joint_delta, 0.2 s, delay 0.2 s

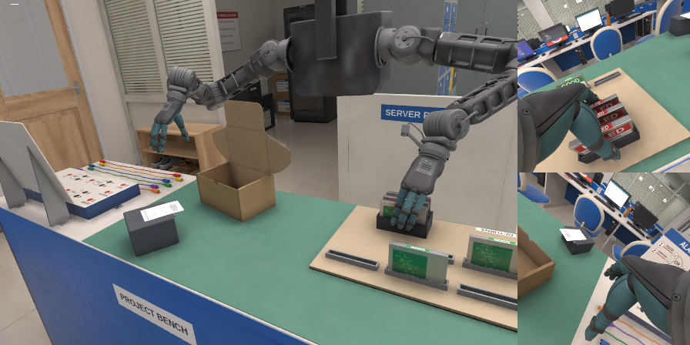R joints 21 60 -13 116 50 -79 29, 532 -365 171, 0 0 -100, 100 0 0, 96, tips 15 -12 123, 21 106 124, 4 106 125, -13 107 122. L joints 25 81 -47 114 59 -37 44, 497 351 49, 0 -24 -97, -100 1 0, 85, tips 15 4 124, 20 -95 127, 4 -98 125, -12 -98 121. Torso joints 324. Base. Camera 1264 507 465, -75 -55 -36, -56 82 -10

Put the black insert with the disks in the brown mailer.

R500500500500500500500500 L490487494487481511504486t500486501i500498500m500504500r500503500
